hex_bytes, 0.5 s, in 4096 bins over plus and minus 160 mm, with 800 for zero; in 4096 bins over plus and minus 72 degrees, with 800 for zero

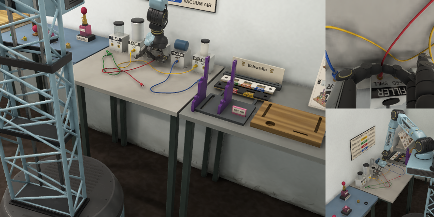R -12 796 1820, -1 96 29, -90 -13 42, 0, tips 0 -7 158, 30 105 172, 0 13 160, -30 95 177. Camera 830, 1 52 86, 100 -3 0

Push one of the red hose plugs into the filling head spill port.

76F7F6821800800800FFF800800800800800800800800800800800800
